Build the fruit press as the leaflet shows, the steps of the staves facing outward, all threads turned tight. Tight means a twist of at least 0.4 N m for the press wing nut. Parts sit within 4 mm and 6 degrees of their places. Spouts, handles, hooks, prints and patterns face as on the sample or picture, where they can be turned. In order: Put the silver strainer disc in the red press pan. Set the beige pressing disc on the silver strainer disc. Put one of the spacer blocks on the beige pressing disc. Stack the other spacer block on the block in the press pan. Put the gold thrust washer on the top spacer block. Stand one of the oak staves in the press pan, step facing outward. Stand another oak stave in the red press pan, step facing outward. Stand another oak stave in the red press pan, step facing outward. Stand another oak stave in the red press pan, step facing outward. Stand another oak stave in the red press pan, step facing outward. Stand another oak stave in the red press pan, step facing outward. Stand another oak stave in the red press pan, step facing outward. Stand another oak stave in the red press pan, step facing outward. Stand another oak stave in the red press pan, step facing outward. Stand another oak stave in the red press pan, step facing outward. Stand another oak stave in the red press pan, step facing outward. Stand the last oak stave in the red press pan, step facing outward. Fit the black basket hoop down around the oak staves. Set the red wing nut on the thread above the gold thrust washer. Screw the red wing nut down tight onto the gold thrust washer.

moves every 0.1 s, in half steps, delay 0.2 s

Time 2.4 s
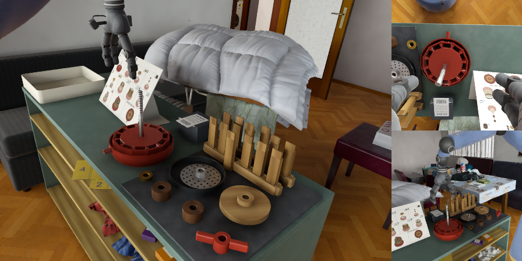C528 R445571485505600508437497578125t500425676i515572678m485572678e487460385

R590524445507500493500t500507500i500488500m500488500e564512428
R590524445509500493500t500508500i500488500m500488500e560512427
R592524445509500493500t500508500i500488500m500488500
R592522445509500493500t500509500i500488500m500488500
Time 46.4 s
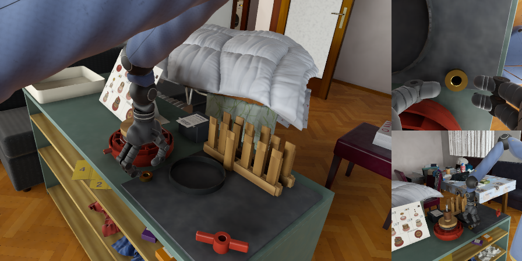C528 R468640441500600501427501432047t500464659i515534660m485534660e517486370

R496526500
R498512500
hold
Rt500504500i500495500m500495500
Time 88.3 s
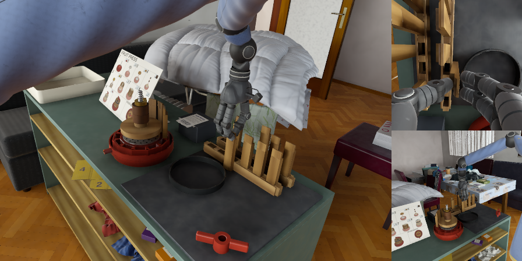C528 R536611457501600500424500435010t500483676i515515678m485516678e523483355

Rt500501500i500499500m500499500
Rt500511495i500492496m500493496
R496494500t500522489i500484492m500484492
R498478500t500529483i500477488m500478489
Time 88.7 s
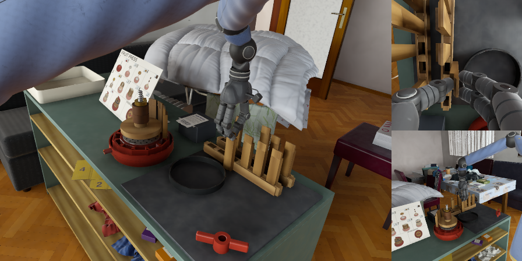C528 R536611457500600501424501435006t500484677i515512679m485513678e524483355

R498456500t500528484i500478489
R494430501500508500500t500527485e486468498
R486416504500520500500i500478489e482462498
R469414510498528500500
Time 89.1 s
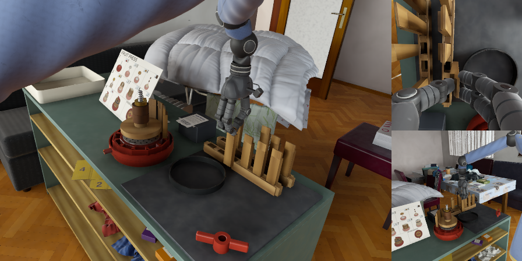C528 R536605457500600501423501436002t500487675i515511677m485512677e523481354

R451426514498534500500
R434444520498538500500
R422462521498540502500
R414476524498538502500
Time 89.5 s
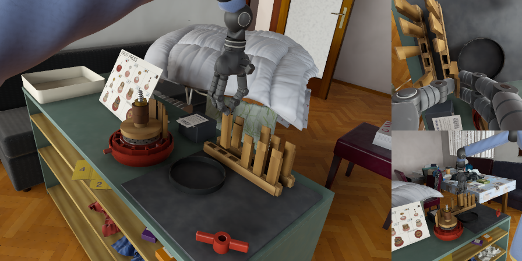C528 R529588459500600501411501454002t500487675i515511677m485512677e519473353

R412484524498538502500e489506527
R408490525500538502500e489508529
R409492527500538502500e492512531
R411492527500538502500e482498534
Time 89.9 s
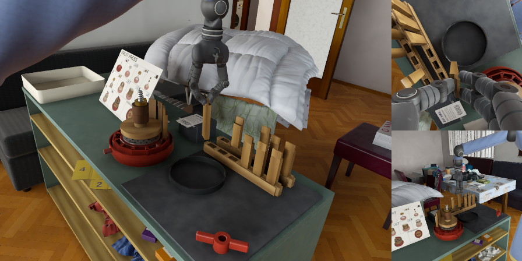C528 R511584464499600500402499482002t500487675i515511677m485512677e517472357

R410494525498540502500e472486536
R410498525500540502500e476496537
R411506527500538502500e488516536
R424522525500536502500e496532539
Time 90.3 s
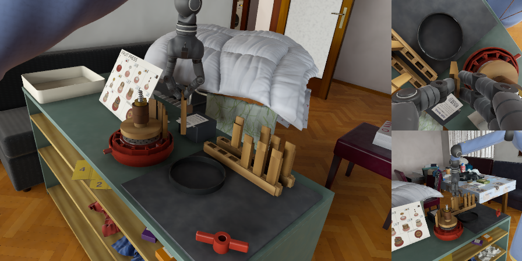C528 R492583470498600501401498511002t500487675i515511677m485512677e512470363

R440536523500534502500e502540536
R462538517500526502500e505538528
R479532511500518502500e508532517
R490516503
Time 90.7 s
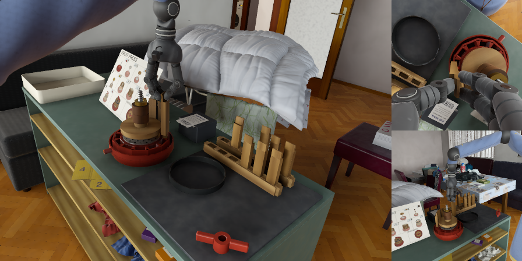C528 R478589475498600502407497536002t500487675i515511677m485512677e510475371

hold
hold
hold
R498504502500504500500
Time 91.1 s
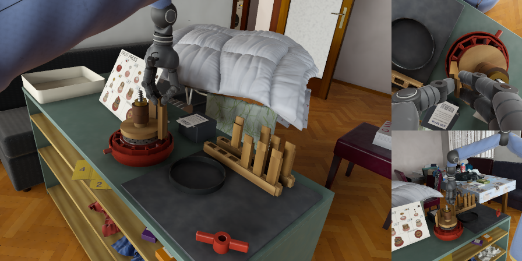C528 R476592476497600502409496541002t500487675i515511677m485512677e511478374

R498510502500506500500
R498516500
R496518500
R496518500
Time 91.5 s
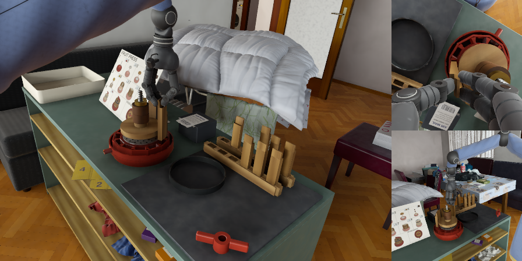C528 R477594476497600502410496543002t500487675i515511677m485512677e511480374

R496516500
hold
R498502498
hold
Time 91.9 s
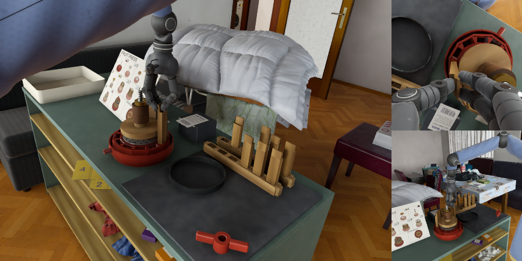C528 R476598476497600502410496543002t500487675i515511677m485512677e512482375

hold
R498516502t500520490i500483492m500484493
R496532502t500507497i500494498m500494498
R496534500t500499500i500501500m500501500
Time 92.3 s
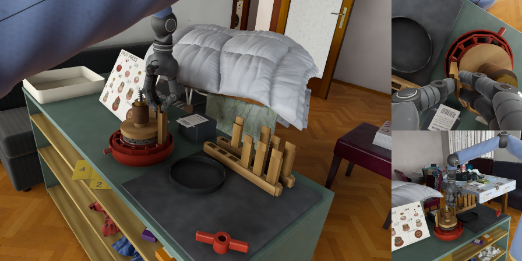C528 R477599476497600502410496543002t500487675i515511677m485512677e512483375

R498520500t500498500i500502500m500502500
R498508498t500497500i500503500m500503500
R496498500t500501500i500499500m500499500
R496480500t500496500i500505500m500504500e496488496
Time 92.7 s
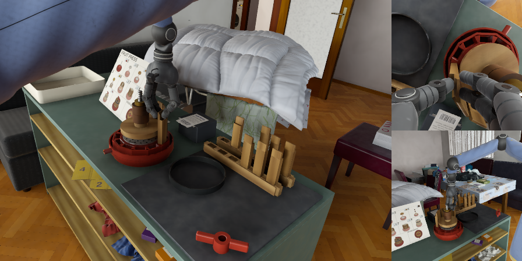C528 R477605476497600502410496543007t500484676i515513678m485514677e514487376

R500460500500494500500t500495500i500506500m500505500
R511438495500482500500i500507500
R527428491500472498500m500504500
R552440482500466498500t500498501
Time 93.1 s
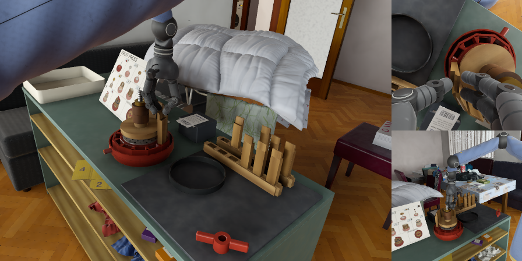C528 R477600476497600502408496540015t500480676i515518678m485518677e513484375

R576462475500464498500m500501501e505466461
R589484469500462498500e511478460
R589500469500462498500e514490466
R589512469500462498500e515498470
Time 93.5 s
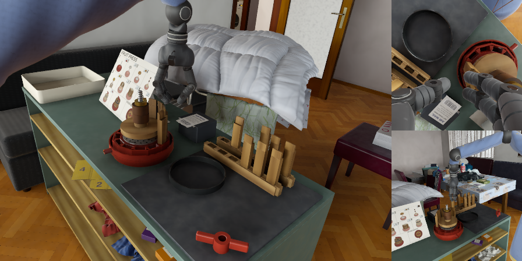C528 R490589472498600502401497516021t500478677i515521678m485521678e512475367

R589514469500462498500
R589516469500462498500
R589516469500464498500
R587518470500464496500
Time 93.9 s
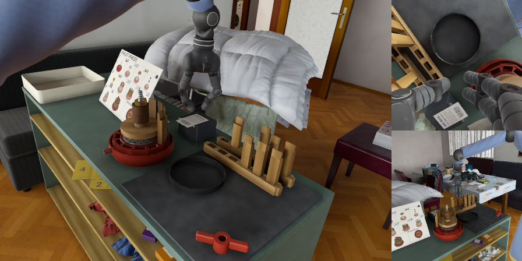C528 R510592465498600501401498487021t500477677i515521678m485521678e516473360

R587516470502462496500e510500483
R587516470502462498500e520516480
R587514470502464498500e527530477
R583518470502466498500e528536481
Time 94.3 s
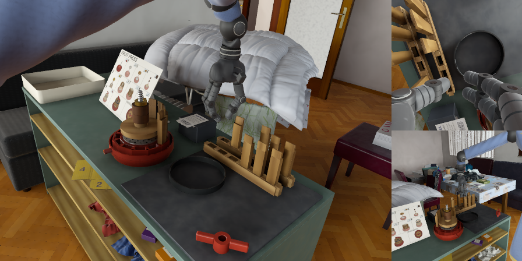C528 R530596458499600500408499460021t500477677i515521678m485521678e518473355

R574516475502468496500e528540483
R552518482500474496500e523538491
R527520491500482498500
R508510497
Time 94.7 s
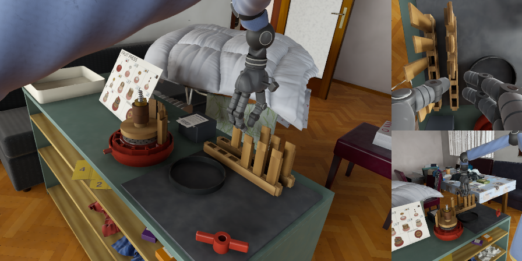C528 R547600452500600501421501439021t500477677i515521678m485521678e524479349

R500500500500498498500
R496496500
hold
R496500500
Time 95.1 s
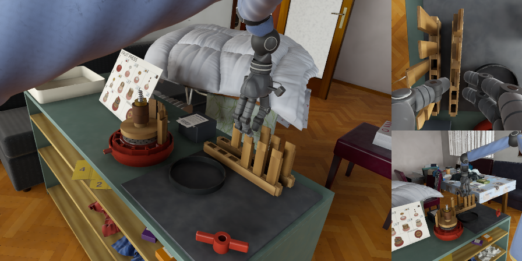C528 R550603452501600501424501435021t500477677i515521678m485521678e526482349

R498514500
R496528500t500505500i500496500m500495500
R496534500i500495500m500494500
R498528500t500506500i500495500m500494500
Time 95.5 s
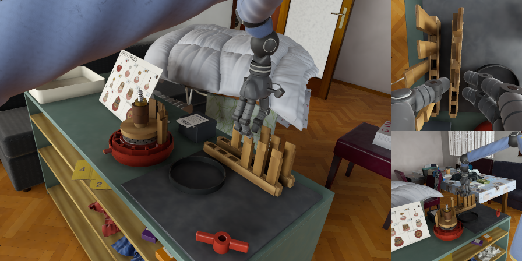C528 R550605452501600501424501435021t500478677i515521678m485521678e526483349

R498516498t500506500i500495500m500494500
R496506498t500505500i500495500m500494500
Rt500506500i500495500m500494500
Rt500502499i500499499m500498499
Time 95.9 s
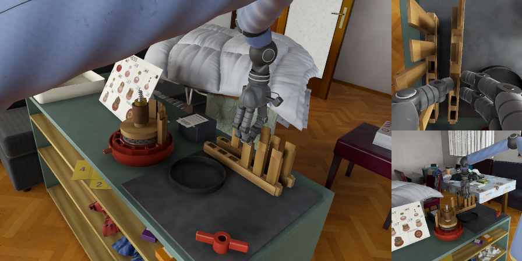C528 R550611452501600501424501435007t500485677i515515678m485514679e528486349

Rt500512494i500492496m500491495
Rt500523488i500483492m500482491
R498494500t500530483i500477489m500476488
R498478500
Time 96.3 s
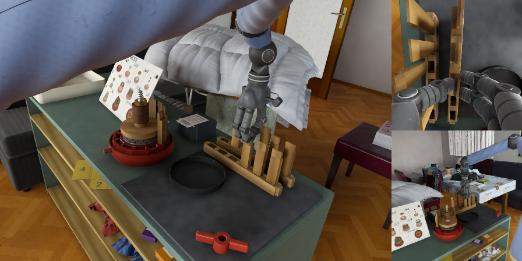C528 R549611452501600501424501435004t500487676i515514678m485512678e528487349

R496458500500502500500t500528484
R494434501500508500500
R490420503500516500500e486468498
R480420504500528500500e484468500
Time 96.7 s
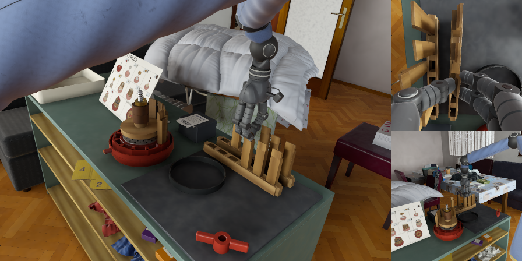C528 R549606452500600501423501436002t500488676i515513677m485512678e527485349

R464432506498534500500
R449446508498538500500
R437458511500538502500
R429470512500538502500
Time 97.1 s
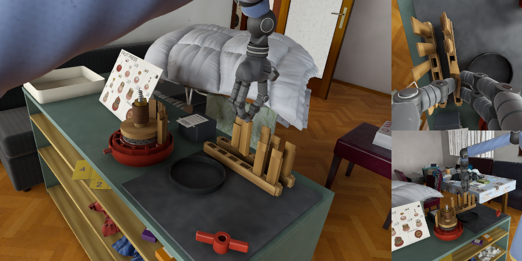C528 R544590453501600501412501453002t500488676i515513677m485512678e524477347

R427478513498538502500
R423486515498538502500e490494519
R423490515498538502500e480478520
R421492513500536500500e484484518
